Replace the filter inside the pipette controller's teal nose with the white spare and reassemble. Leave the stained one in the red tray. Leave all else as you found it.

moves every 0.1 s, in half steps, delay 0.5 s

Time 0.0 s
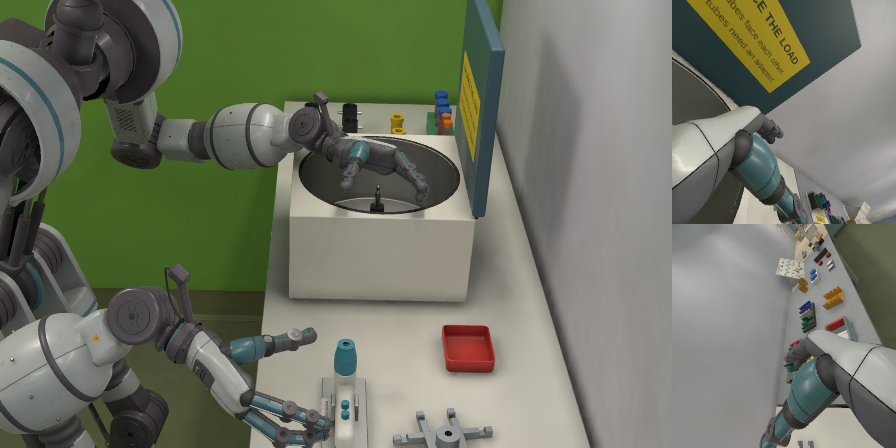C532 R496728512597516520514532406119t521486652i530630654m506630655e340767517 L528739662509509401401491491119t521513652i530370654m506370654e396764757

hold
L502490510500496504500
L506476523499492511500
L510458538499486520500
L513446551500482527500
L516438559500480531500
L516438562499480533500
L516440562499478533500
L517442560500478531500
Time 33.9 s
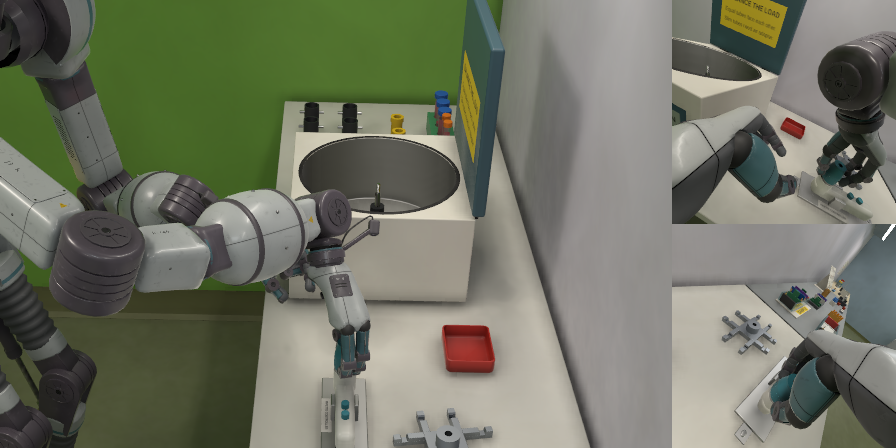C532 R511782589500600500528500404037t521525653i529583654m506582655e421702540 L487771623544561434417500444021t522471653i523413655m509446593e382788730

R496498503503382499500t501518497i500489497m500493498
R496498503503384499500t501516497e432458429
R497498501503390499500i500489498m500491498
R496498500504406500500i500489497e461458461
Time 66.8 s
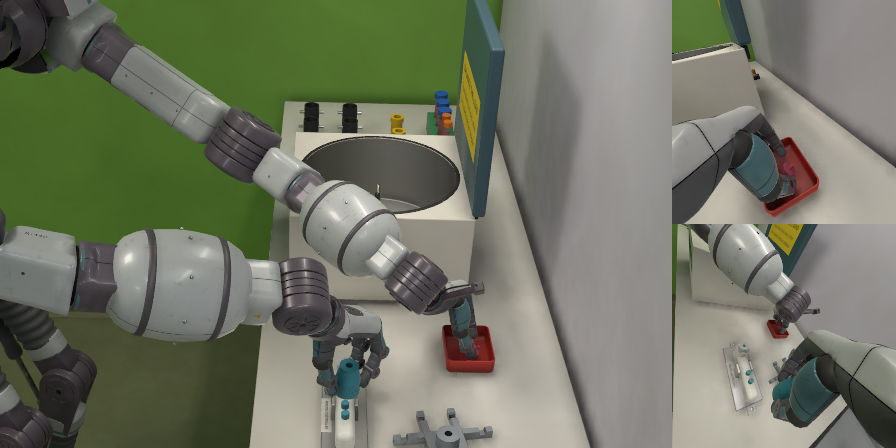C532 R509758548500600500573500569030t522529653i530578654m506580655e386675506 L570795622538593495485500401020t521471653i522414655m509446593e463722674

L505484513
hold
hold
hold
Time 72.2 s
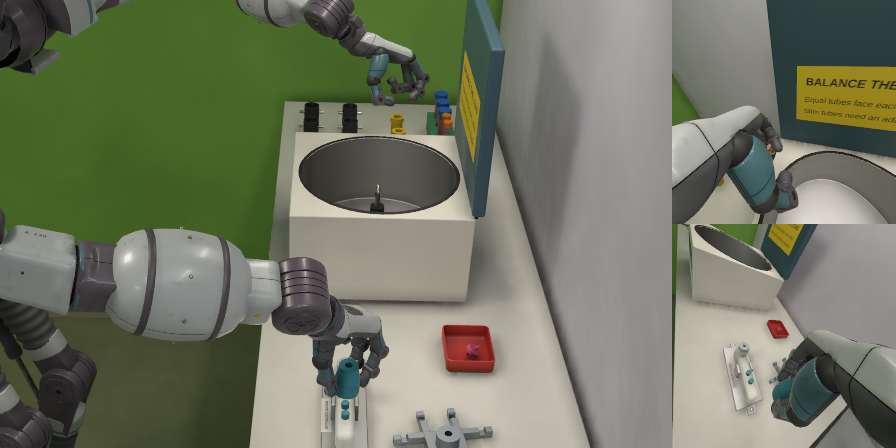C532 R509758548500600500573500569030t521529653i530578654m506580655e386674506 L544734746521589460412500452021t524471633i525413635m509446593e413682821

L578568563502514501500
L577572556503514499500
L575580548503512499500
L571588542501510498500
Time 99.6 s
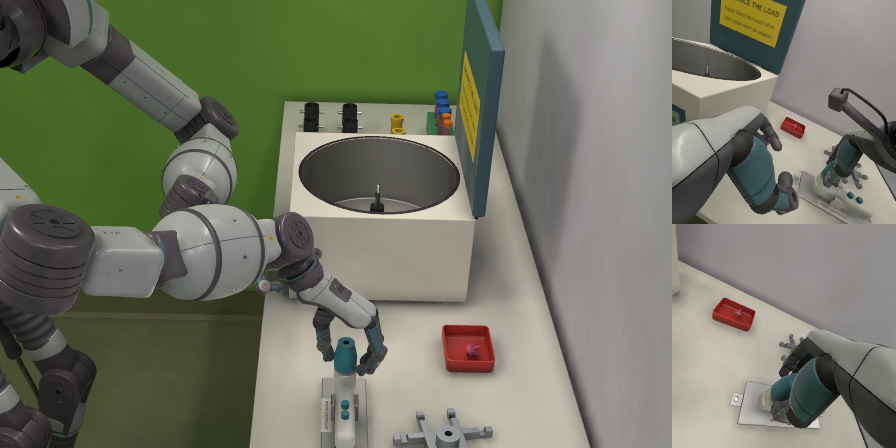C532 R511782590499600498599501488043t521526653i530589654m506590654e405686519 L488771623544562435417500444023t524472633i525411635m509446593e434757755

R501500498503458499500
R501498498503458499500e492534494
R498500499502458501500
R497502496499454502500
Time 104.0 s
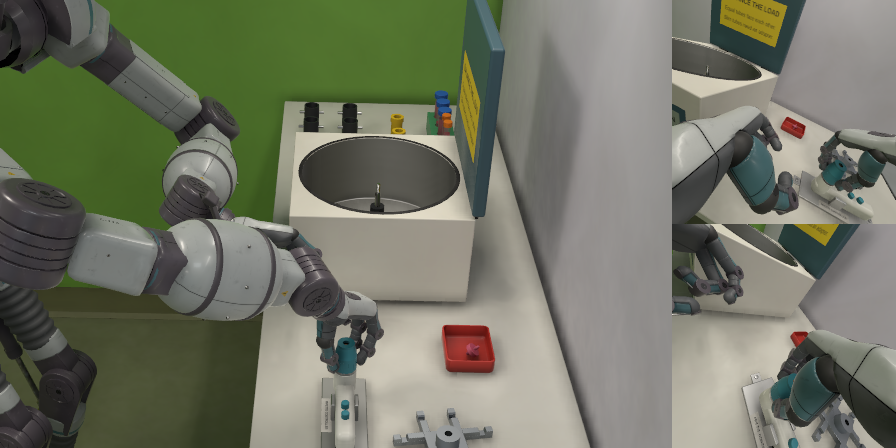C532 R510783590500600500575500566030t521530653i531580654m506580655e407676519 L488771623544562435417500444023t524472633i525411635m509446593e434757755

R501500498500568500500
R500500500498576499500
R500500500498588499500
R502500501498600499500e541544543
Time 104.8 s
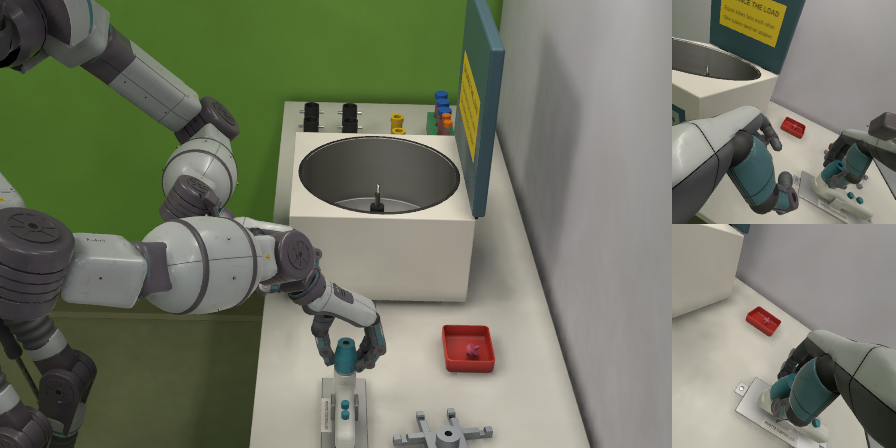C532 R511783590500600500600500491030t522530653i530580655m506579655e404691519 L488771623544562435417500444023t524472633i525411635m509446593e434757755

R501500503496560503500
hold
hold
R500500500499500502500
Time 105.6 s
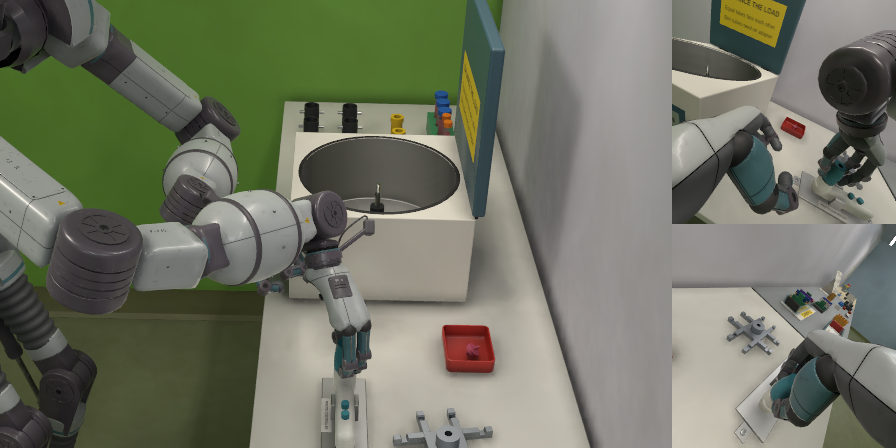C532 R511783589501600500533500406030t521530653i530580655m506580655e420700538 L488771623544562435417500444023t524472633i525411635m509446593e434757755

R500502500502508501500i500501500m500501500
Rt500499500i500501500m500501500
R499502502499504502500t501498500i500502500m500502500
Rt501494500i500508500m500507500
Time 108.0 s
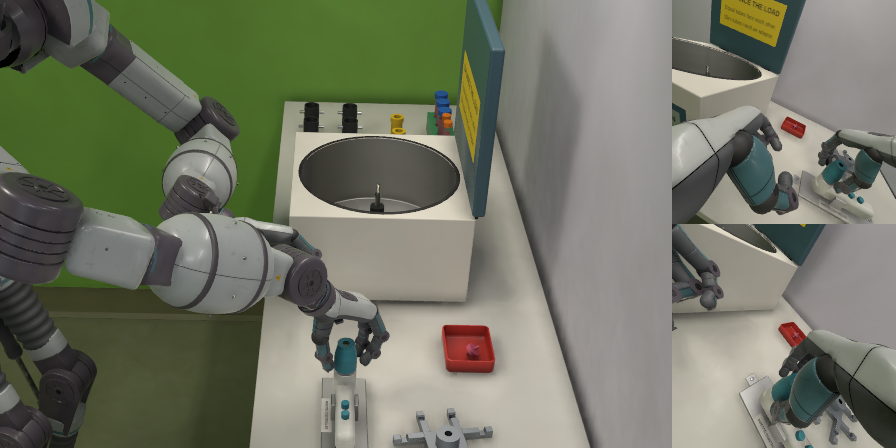C532 R510783590500600499582501557043t522526653i530590655m505590654e406675519 L488771623544562435417500444023t524472633i525411635m509446593e434757755

R500502500500430500500e532542534
R500500500499416502500
R500502500499404502500e569524572
R501500498497392501500
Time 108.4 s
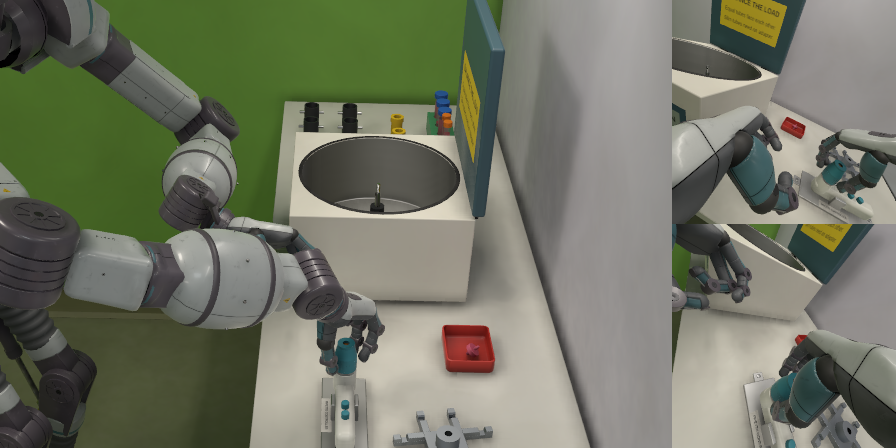C532 R510782590500600500559500581043t522526653i530590655m505589654e404689519 L488771623544562435417500444023t524472633i525411635m509446593e434757755

R501500498497384501500e592504608
R500504500497382501500
R503500499496382500500e587488617
R503498499496380500500
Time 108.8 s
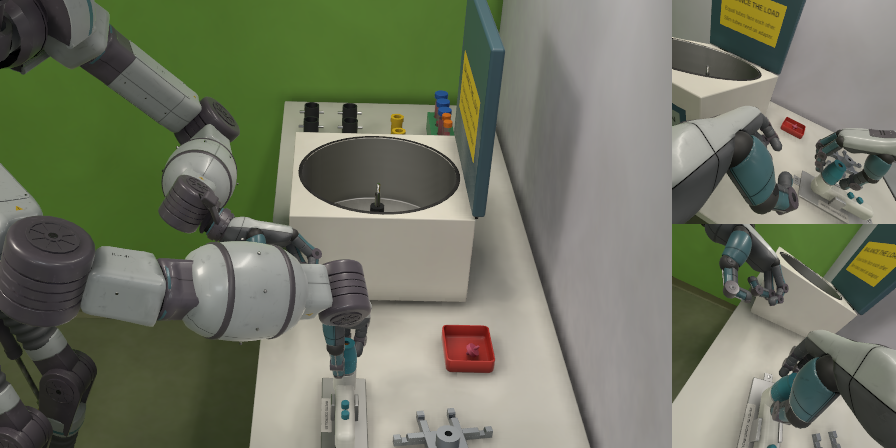C532 R509783590500600500511499599043t522526653i530590655m505589654e413697528 L488771623544562435417500444023t524472633i525411635m509446593e434758755

R504498497493392501500t500502500i500497500m500498500e559478594
R501500498493430501500t500504500i500495500m500496500
R502498496493466501500t499504500i500495500m500496500
R500500496496486500500t499499500i500494500m500496500
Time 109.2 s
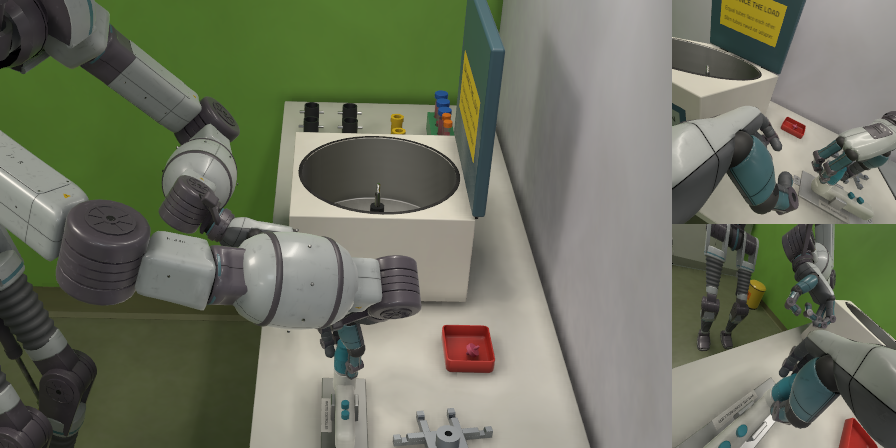C532 R510783589501600502437499578043t522526653i530590655m505589654e429697549 L488771623544562435417500444023t524472633i525411635m509446593e434757755

R502500496497492501500i500494500m500496500
R501500498497494501500i500494500m500496500
R502498501498496499500i500494500m500496500
Ri500499500m500495500
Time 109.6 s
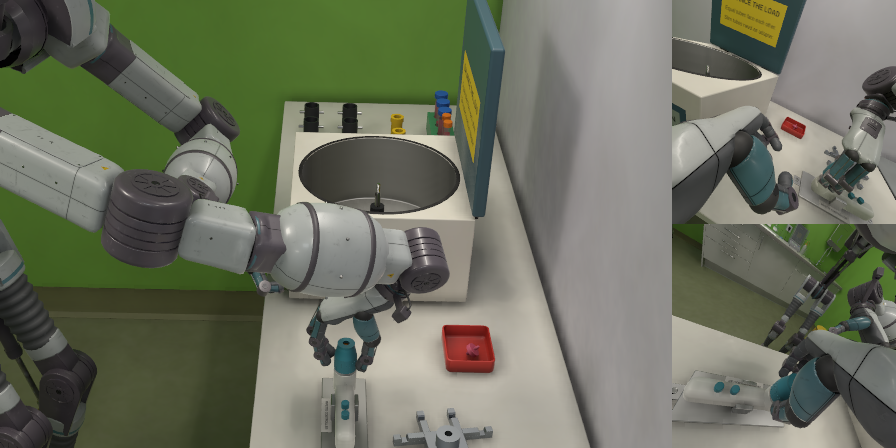C532 R510783589500600502404500527039t522527653i530587655m505587654e436695560 L488771623544561435417500444023t524472633i525411635m509446593e434757755

R502500501500516500500m500495500
R500502500500558500500t501506499i499494498m500499499e482508469
R500502500500598500500t501512498i499490497m500498498
R499500497500618500500t501518497i499486496m501497498e440512404
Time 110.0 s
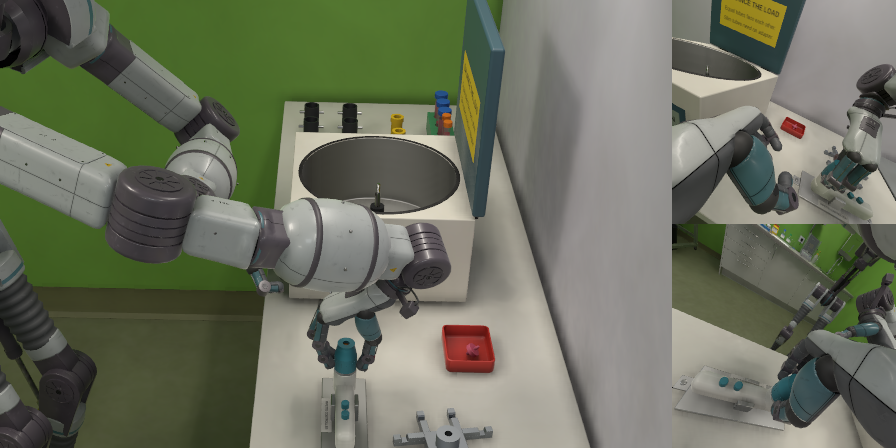C532 R510783589500600500402500521035t521526653i530581655m506582654e437695562 L488771623544562435417500444023t524472633i525411635m509446593e434757755

R499500497502620501500t502517497i499485496m501495498
R501498498503622499500e413504382
R500500500503620499500
R500498500504614497500e407488394
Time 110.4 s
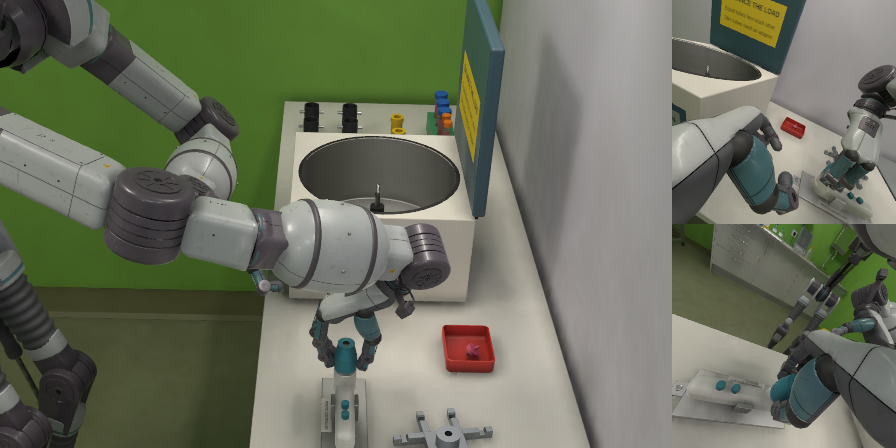C532 R510783589500600499410500543033t521527653i530581655m505580654e433696556 L488771623544561434417500444023t524472633i525411635m509446593e434757755

R501498498504608497500
R501498498504592497500e437462433
R501498498504578497500e459450453
R501500498501568498500
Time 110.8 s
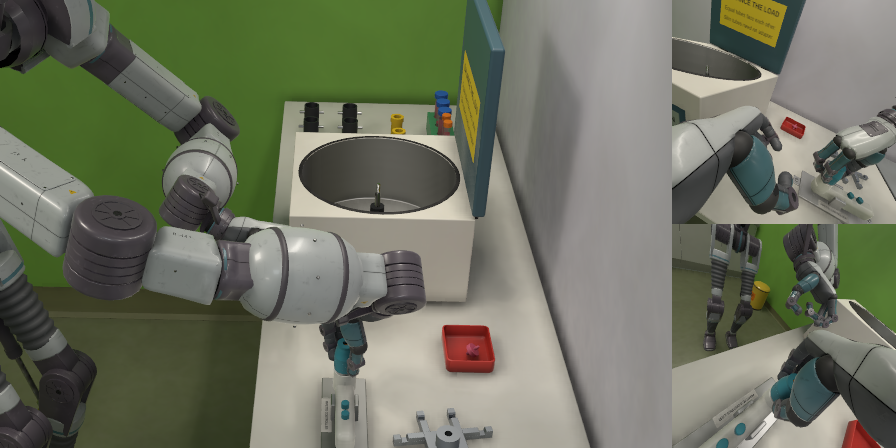C532 R510783590499600498471501596030t521529653i530580655m506580654e419697535 L488771623544562434417500444023t524472633i525411635m509446593e434757755

R501500498501564498500
R501498498501554498500e496434489
R500498500501546498500
R500500500501542498500
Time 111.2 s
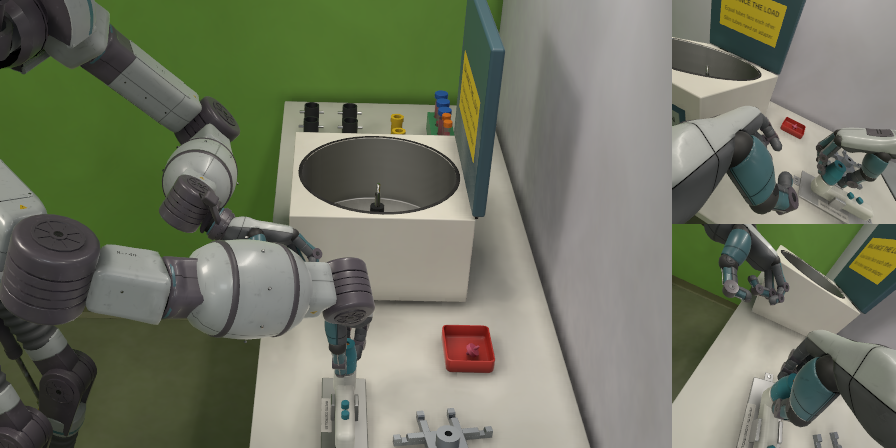C532 R510783590499600499538501592030t521529653i530580655m506580654e407690521 L488771623544562434417500444023t524472633i525411635m509446593e434757755

R498500499500542500500e502466501
R498500499500540500500e492502494
R498500499500546500500e478542485
R498500499498554499500
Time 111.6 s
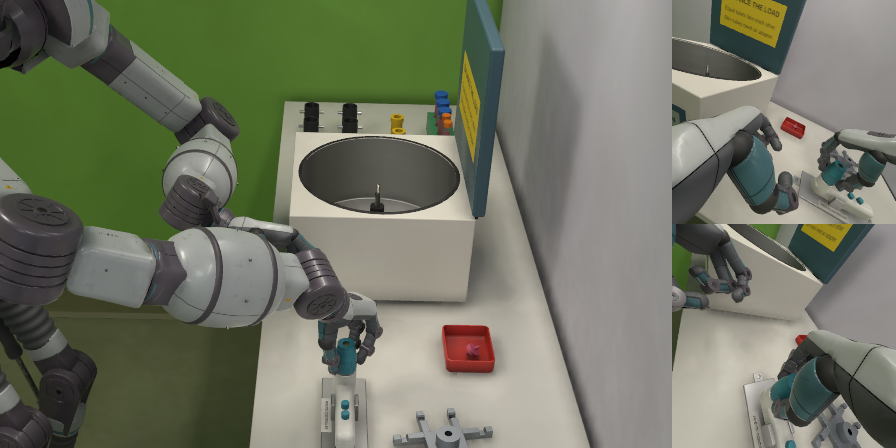C532 R510783590499600500572501569030t521529653i530580655m506580654e406678519 L488771623544561434417500444023t524472633i525411635m509446593e434757755

R500500500498564499500
R500500500498568499500
R501500498498578499500
R501500498498592499500e526546528
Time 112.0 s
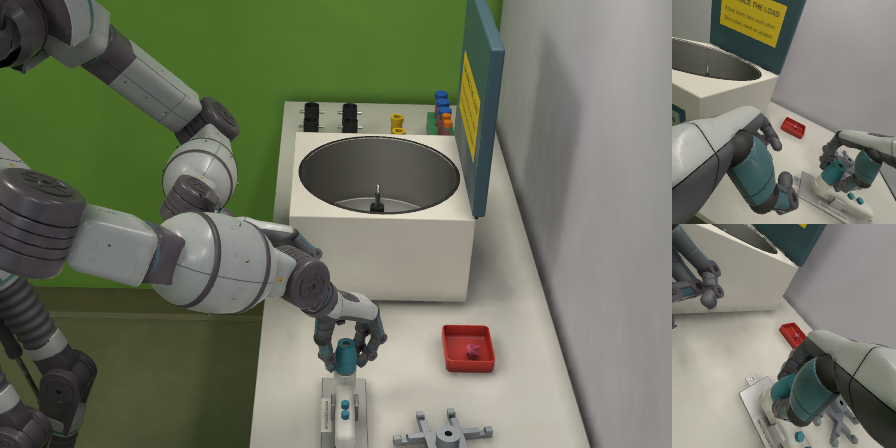C532 R510783590499600500589501546030t521529653i530580655m506580654e405676518 L488771623544562434417500444023t524472633i525411635m509446593e434757755

R501500498498606499500
R500500500498614499500e560540563
R500502500497618501500
R501502498496620503500e573540587
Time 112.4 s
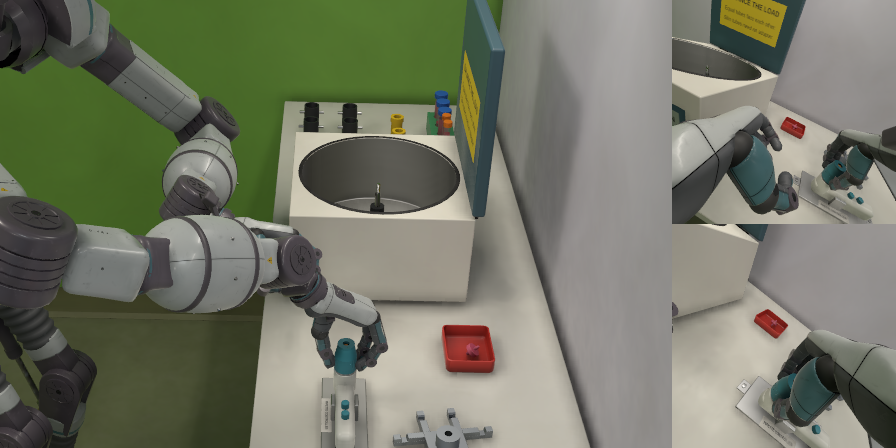C532 R511783590499600500600501504030t521529653i530580655m506580654e404687518 L488771623544562435417500444023t524472633i525411635m509446593e434757755

R500500500496596503500
R499500502496550503500
Rt504517496m500496499
R499500502499502502500
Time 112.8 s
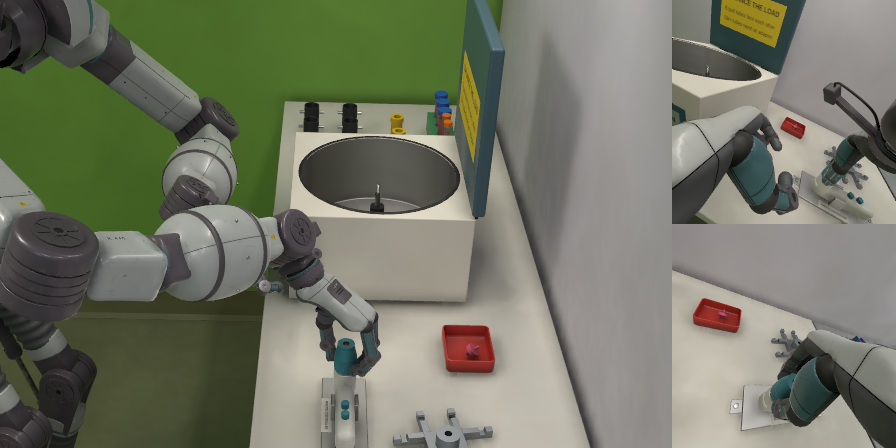C532 R511783590501600502577500436030t521529653i530580655m506580654e413695529 L488771623544562435417500444023t524472633i525411635m509446593e434757755

hold
hold
R499500502499502502500t503513497i500489497m500497499
R499500502499506502500t501504499i500496499m500499500
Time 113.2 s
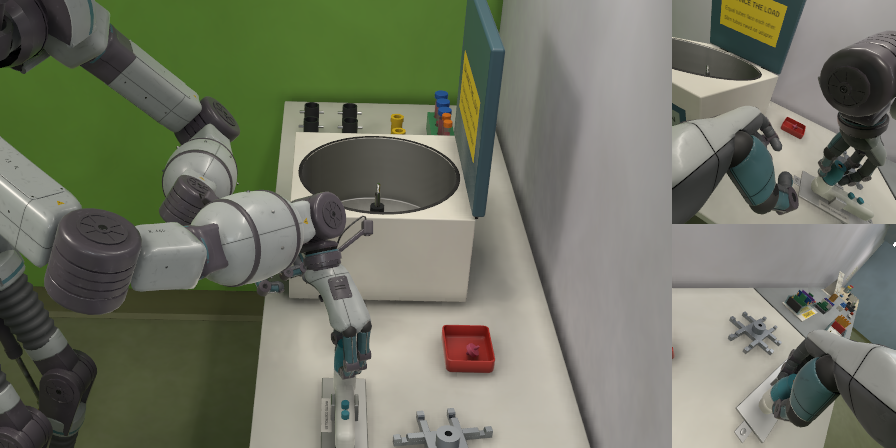C532 R511783589501600500534500406031t520529653i530579655m506580654e421700538 L488771623544562435417500444023t524472633i525411635m509446593e434757755

R499500502500508500500t500499500i500501500m500501500
R499500502500506500500
R499500502502506501500t500499500i500501500m500501500
Rm500501500
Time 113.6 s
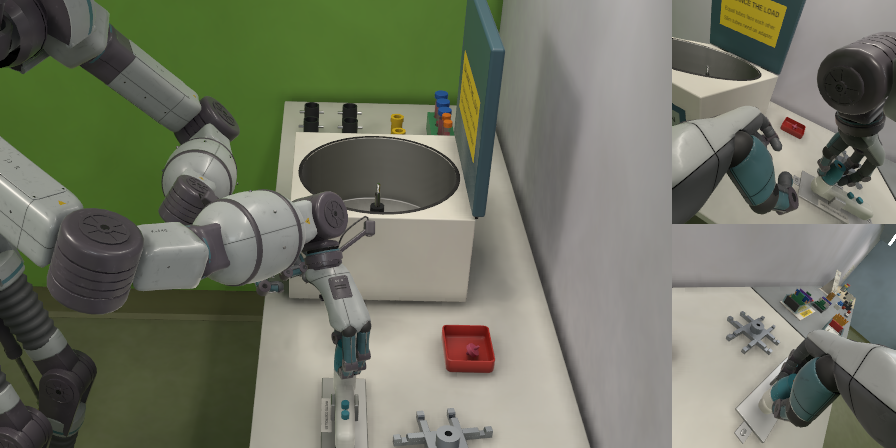C532 R511783589501600500533500406030t520529653i530580655m506580654e421700539 L488771623544562435417500444023t524472633i525411635m509446593e434757755

R500502500t501497500i500502500m500503500
R500502500499490502500t501495500i499507499m500508500
R499500502500452500500t501496500i499510499m500508500e479476465
R501498503500410500500t501499500i500507499m500505500
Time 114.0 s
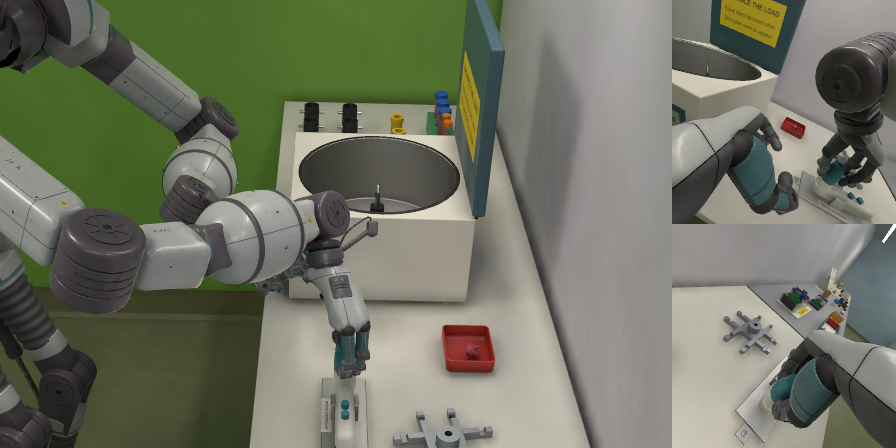C532 R511783589501600500529500404034t520527653i530582655m506582654e422701540 L488771623544562435417500444023t524472633i525411635m509446593e434757755

R498498499501386498500t500502500i500502500e436454417
R496500498501382498500t500503500
R496498498503382499500i500499500e432456426
R495500502503386499500
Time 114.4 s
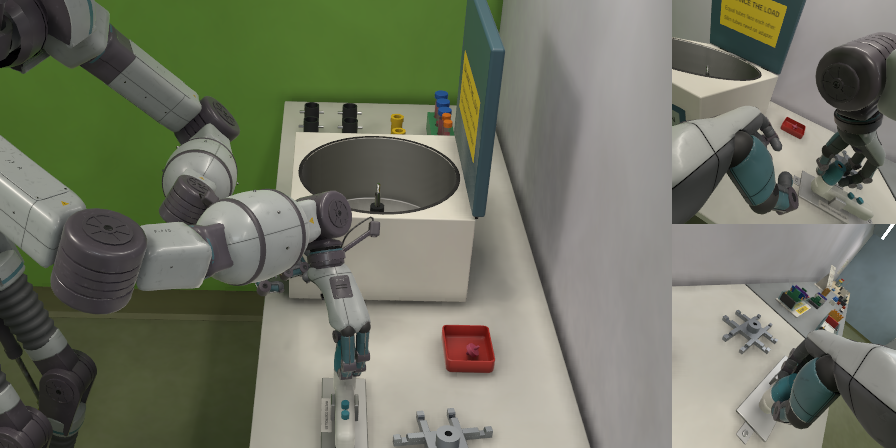C532 R511783590500600500532500405042t521524653i530586655m505587654e420700538 L488771623544562435417500444023t524472633i525411635m509446593e434757755

R497496501503398499500e457454456
R497498501504412500500
R500496500504422500500e499434493
R499500497504434500500e512432504
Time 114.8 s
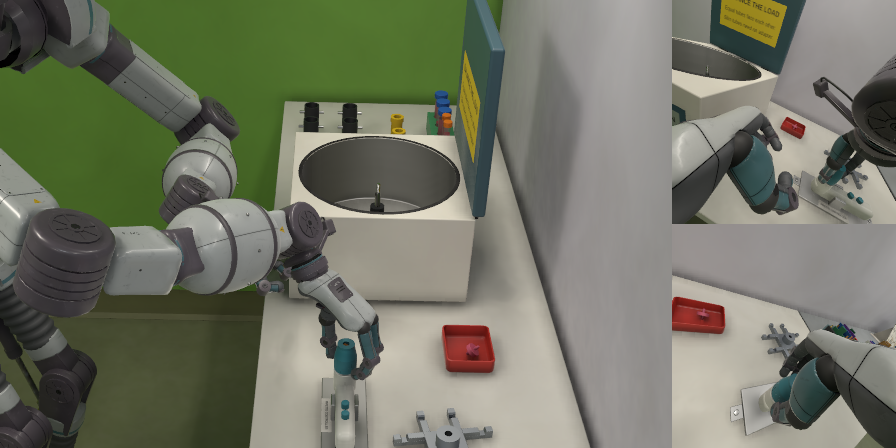C532 R511783590499600499589500454044t521525653i529590655m505590654e408691523 L488771623544561434417500444023t524472633i525411635m509446593e434757755

R502496496503448499500
R502498496503456499500
R501498498503460499500
R501498498500460500500
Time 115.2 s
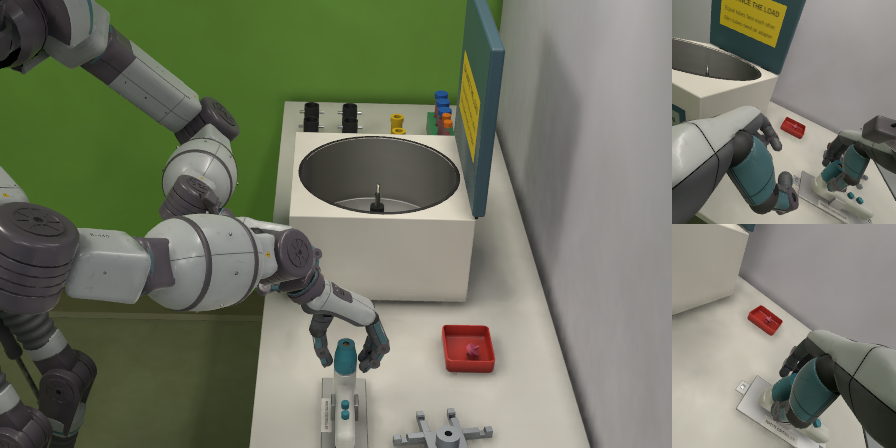C532 R510783591499600498599501514044t521526653i530590654m505590654e404684518 L488771623544561434417500444023t524472633i525411635m509446593e434757755

R498500499499458502500e489558495
R498500499502450501500
R499502497502446501500
R499500497501442498500
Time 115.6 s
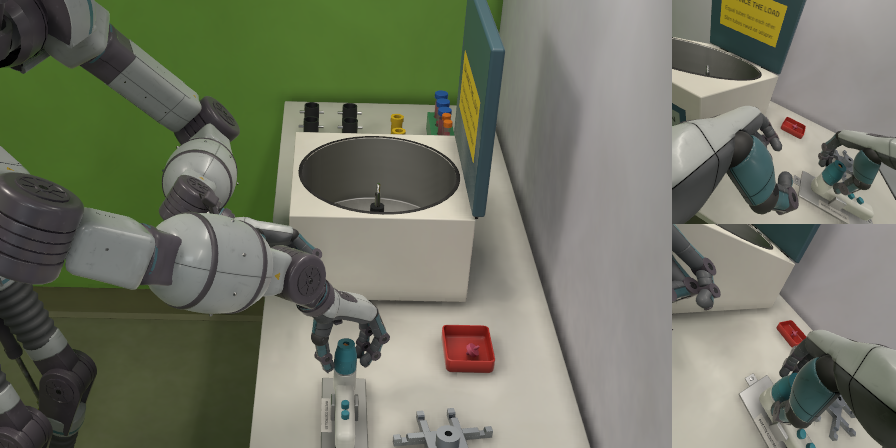C532 R510783590500600499584500554044t521526653i530590654m505590654e406675519 L488771623544562435417500444023t524472633i525411635m509446593e434757755

R500498500500440500500e521540526
R498502499500426500500
R500500500500412500500e559530560
R498504499499398502500
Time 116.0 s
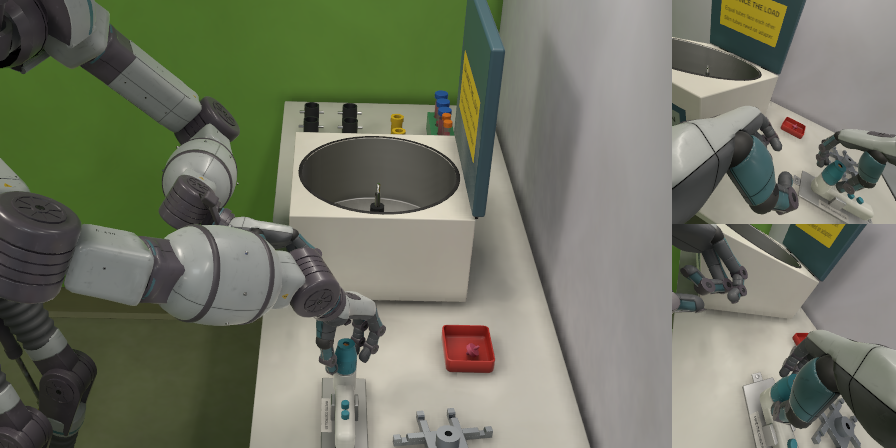C532 R510783590500600500563500578043t521526653i530590654m505590654e404687519 L488771623544562435417500444023t524472633i525411635m509446593e434757755

R503500499497388501500e590510598
R501502498497382501500
R503500499496380500500e594492618
R503498499495380502500
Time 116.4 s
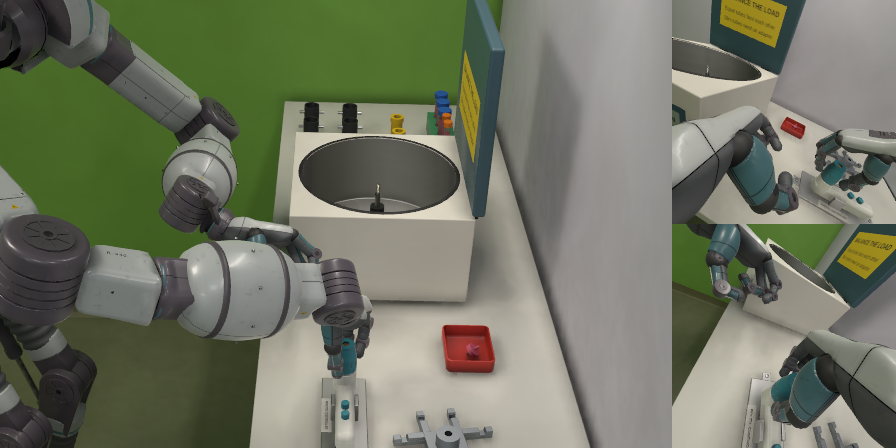C532 R510783590501600500521499598043t521526653i530590654m505590654e410696526 L488771623544562435417500444023t524472633i525411635m509446593e434757755

R503498499493382501500t500499500e571478609
R501500498495408502500t500503500i500497500m500496500
R504496497495446502500t500499500i500495500m500495500
R501500494496476500500m500495500
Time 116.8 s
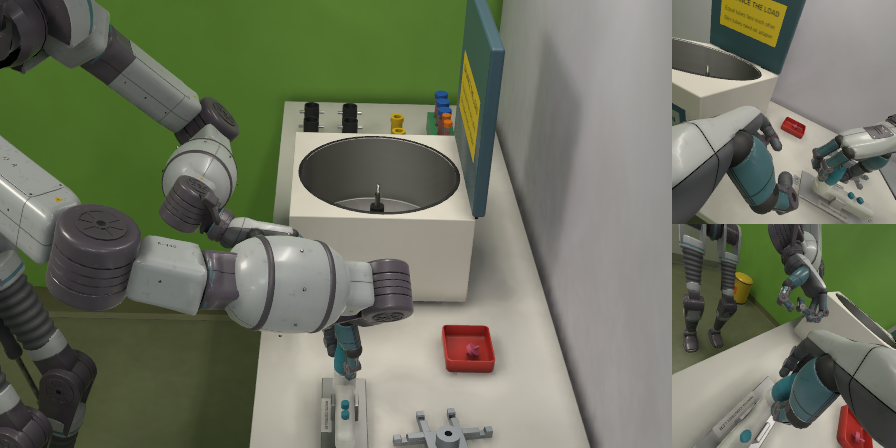C532 R510783589501600502447499585043t521526653i530590654m505590654e427698545 L488771623544562435417500444023t524472633i525411635m509446593e434757755

R502500496496490500500i500495500m500495500
R501500498496494498500i500495500m500495500
R502500501498494499500i500495500m500495500
Ri500495500m500495500
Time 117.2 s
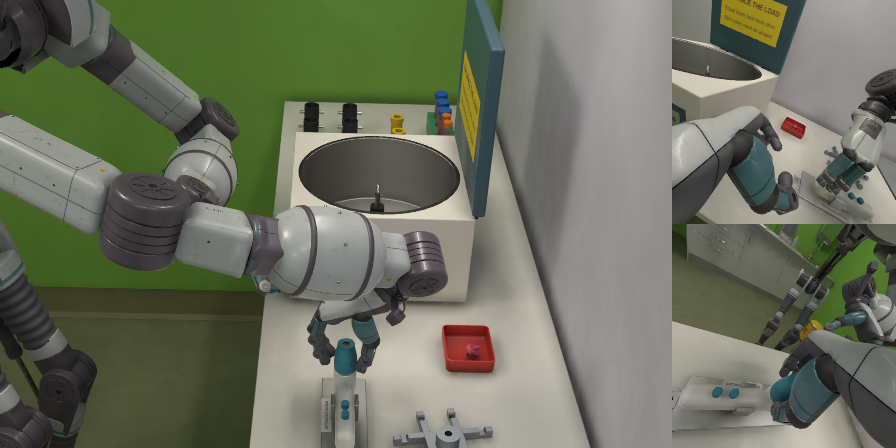C532 R510783590500600502406500534043t521526653i530590654m505589654e435695559 L488771623544562435417500444023t524472633i525411635m509446593e434757755

R500500500498502499500t500501500i500499500m501500500
R500500500498532499500t501508499i500496499m500499499
R502500501500576500500t501516497i500491497m500496498e475510456
R501502498502608501500t502523495i500486495m500493497
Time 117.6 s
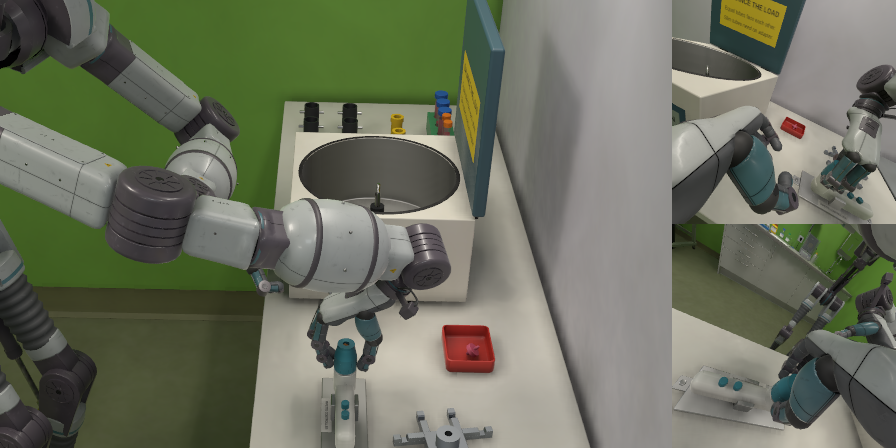C532 R510783589500600501402500522037t521525653i529583655m506582654e437695561 L488771623544562435417500444023t524472633i525411635m509446593e434757755

R499500497502618501500i500485495e436510399
R498500499502620501500t502521495i499483495m501492497
R500500500503622499500e411500382
R500498500504618497500
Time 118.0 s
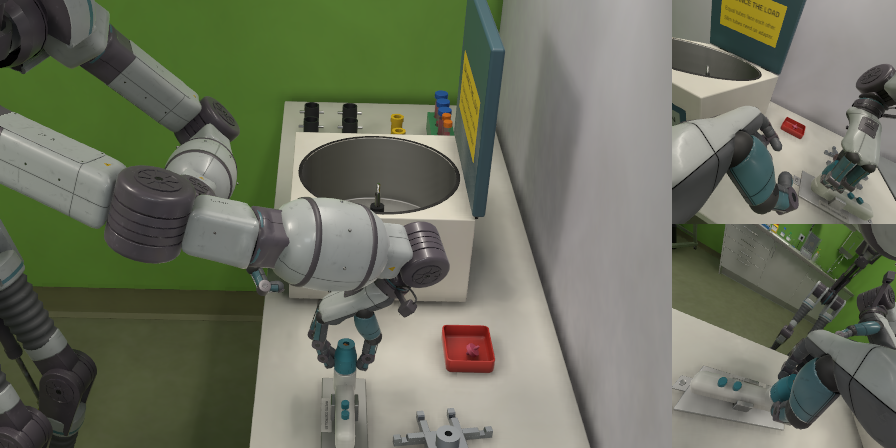C532 R510783589501600500404501527034t521526653i530582655m506581655e436695560 L488771623544561434417500444023t524472633i525411635m509446593e434757755

R501498498504612497500m500492498e410484402
R500500500504602497500
R500498500504586497500e448456443
R501500498501572498500
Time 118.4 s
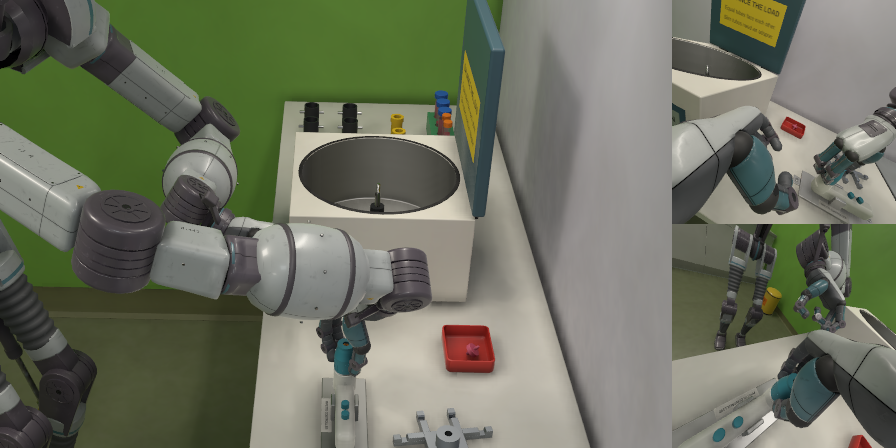C532 R510783590499600498459501591030t520530652i530580654m506580654e421697538 L488771623544562434417500444023t524472633i525411635m509446593e434757755

R501500498501566498500e484436474
R501500498501560498500
R500500500501550498500
R501500498501542498500e510436503
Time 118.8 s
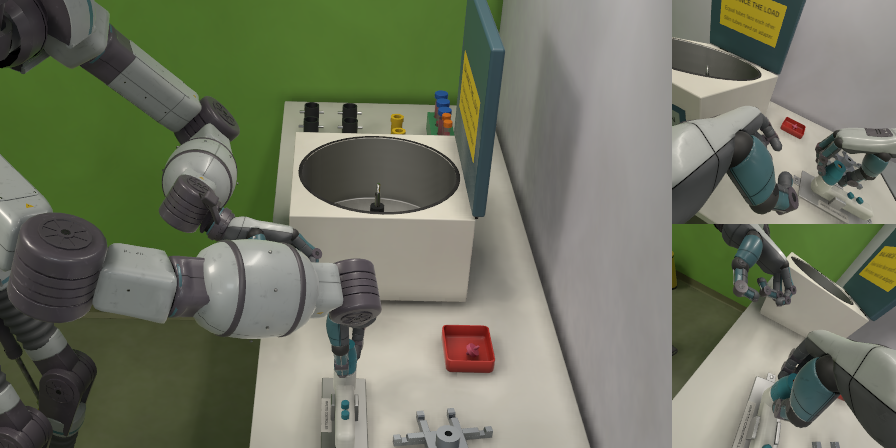C532 R510783590499600499525502597030t520530653i530581654m506580654e410694525 L488771623544561434417500444023t524472633i525411635m509446593e434757755

R500500500501540498500e511444505
R498500499500540500500e502472501
R500500500500540500500e488512492
R500500500500546500500e475554483
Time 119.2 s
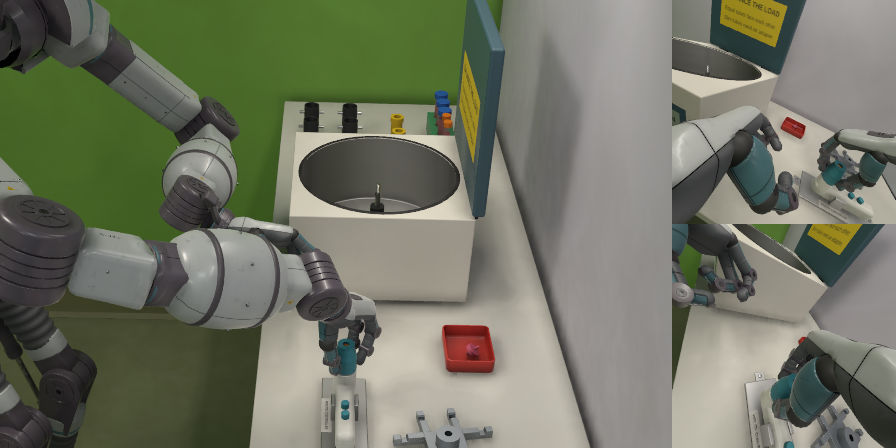C532 R510783590499600499566501575030t521530653i530580654m505579654e406682519 L488771623544562434417500444023t524472633i525411635m509446593e434757755

R500502500500556500500e467588481
R501502498500566500500e470596488
R501500498498572499500t504521495
R501502498498582499500
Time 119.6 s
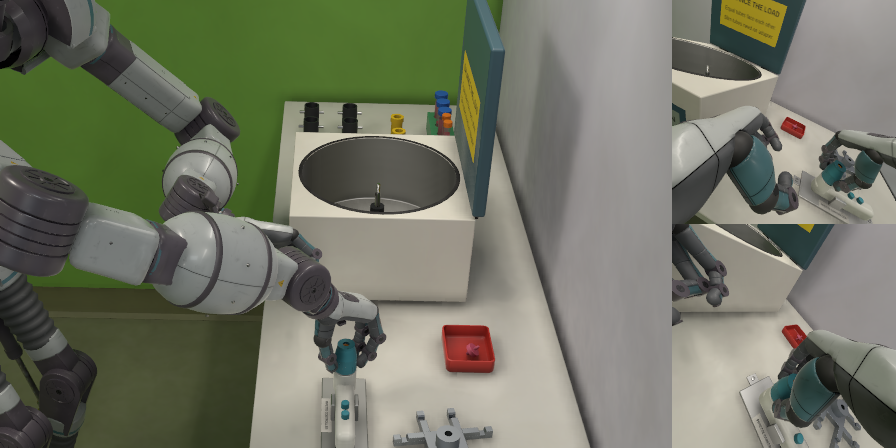C532 R510783590500600500586500550030t520530653i530580654m505579654e406674519 L488771623544561434417500444023t524472633i525411635m509446593e434757755

R501500498498592499500e528546534
R501502498498604499500
R501502498497614501500e563540567
R499502497497620501500e574538581
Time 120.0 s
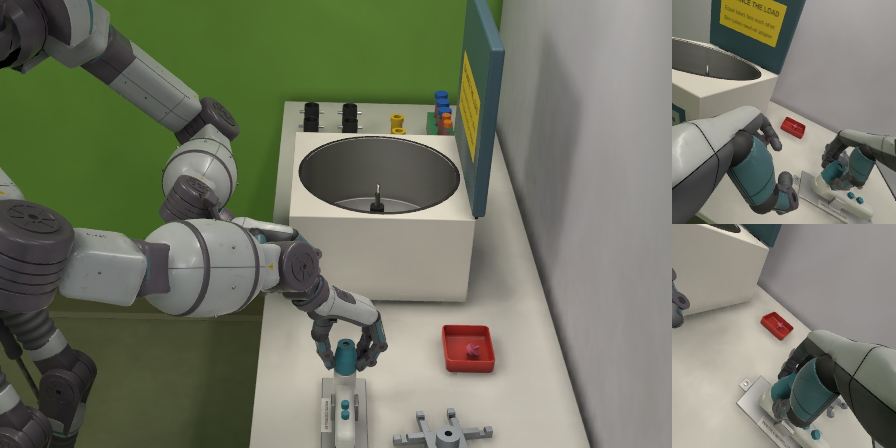C532 R511783590499600501598501519030t520530653i530580654m505579654e402686517 L488771623544562435417500444023t524472633i525411635m509446593e434757755

R499502497496620503500t509522495i499486496e577526587
R496502498496588503500t515522495i499488496m501491496
R496500500496546503500t520523495
hold
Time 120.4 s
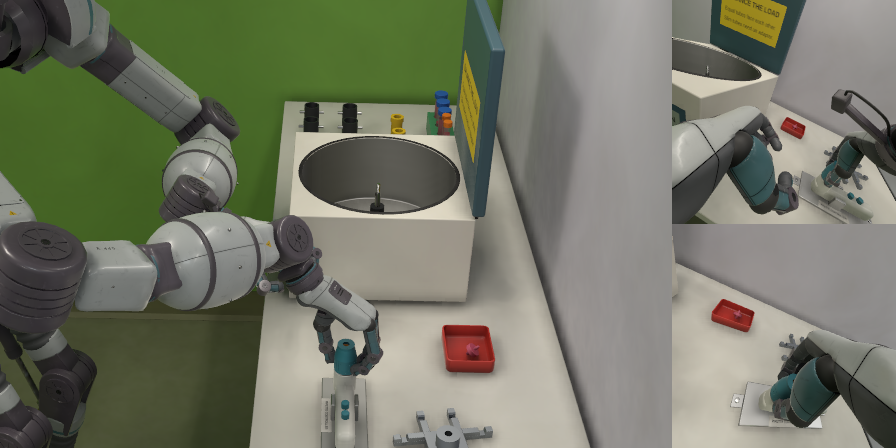C532 R511783590500600501591500459030t519529653i530580654m505579654e406696523 L488771623544561435417500444023t524472633i525411635m509446593e434757755

hold
Rt519522495m500489496
Rt513515498i498492498m500493498
Rt503503500i500498500m500498500
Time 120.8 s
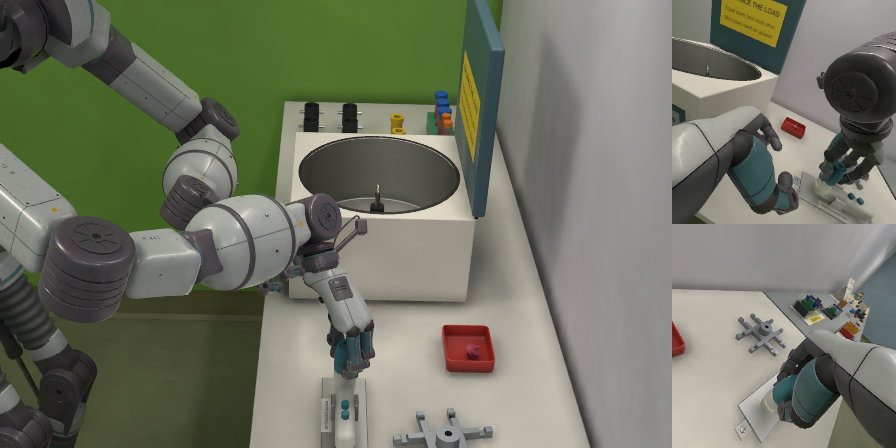C532 R512783590502600501539500408029t512530652i531577654m506582655e419702537 L488771623544562435417500444023t524472633i525411635m509446593e434757755

Rt499500500i500501500m500501500
Rt499499500
Rm500501499
Rt501499500i500501500m500501500
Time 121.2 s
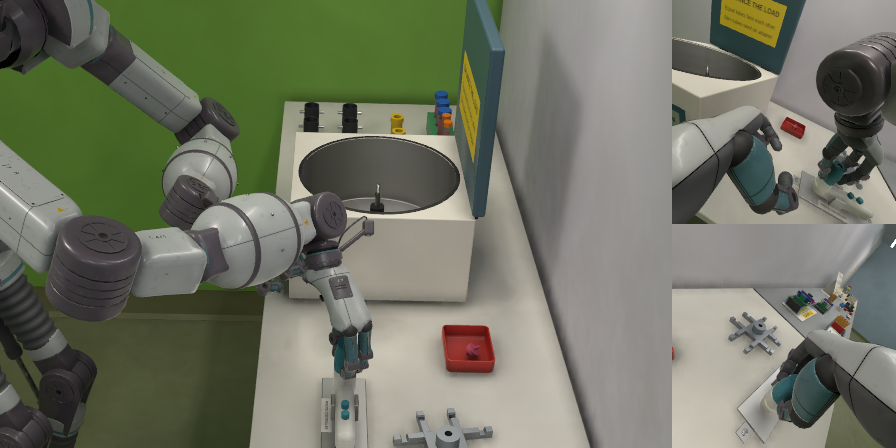C532 R512783590501600500535499406029t513530652i531578654m506581655e420703538 L488771623544562435417500444023t524472633i525411635m509446593e434757755

Rt501497500i500503500m500504500
Rt505493500i499511500m500508500
Rt507491501i499517500m500511500
Rt507490501i498518500m500512500
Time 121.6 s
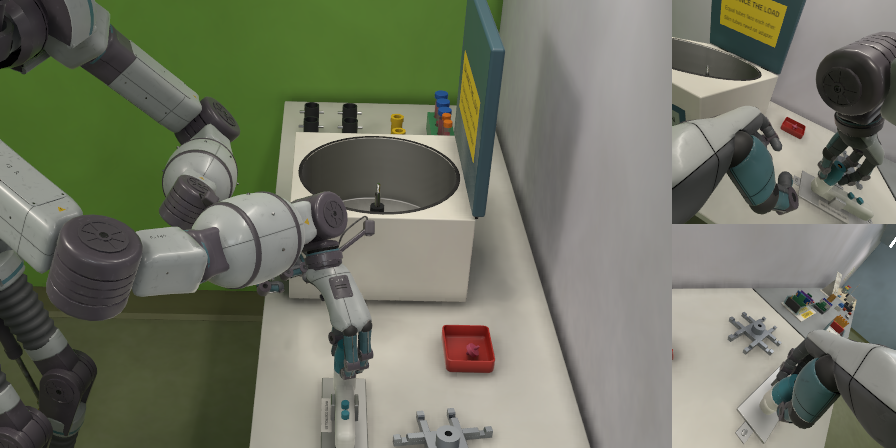C532 R512783590501600500534499406033t512528652i532579654m506583655e420703539 L488771623544562435417500444023t524472633i525411635m509446593e434757755

Rt505494501i499510500
Rt503498500i499503500
Ri500499500
Rt501501500
